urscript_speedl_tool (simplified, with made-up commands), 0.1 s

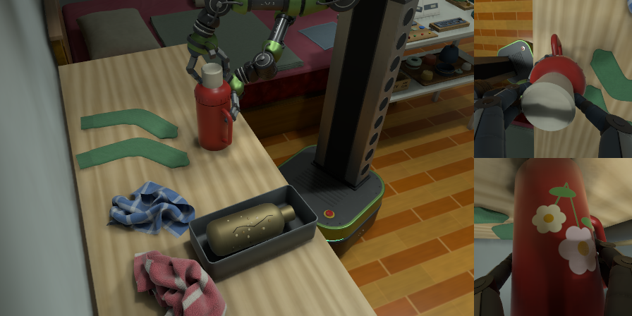R -74 841 1151, -51 50 -70, 81 1 -59, 106, tips 0 -60 145, 12 63 147, -12 63 147. L -78 695 1146, 18 98 6, -92 19 -34, 58, tips 0 37 144, 12 -39 147, -12 -38 146. Base. Camera 959, 0 67 74, 100 0 0

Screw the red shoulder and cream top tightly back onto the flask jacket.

right: speedl(in_tool([0.000, 0.000, 0.000, 0.00, 0.00, 0.00]), a=5)
right: rq_move(71)
right: set_thumb([0.000, 0.000, 0.000])
right: set_index([0.000, 0.000, 0.000])
right: set_middle([0.000, 0.000, 0.000])
left: speedl(in_tool([0.000, 0.000, 0.000, 0.00, -0.01, -0.05]), a=5)
left: rq_move(137)
left: set_thumb([0.000, 0.069, 0.010])
left: set_index([0.000, -0.056, 0.005])
left: set_middle([0.000, -0.056, 0.005])
set_base([0.000, 0.000, 0.00])
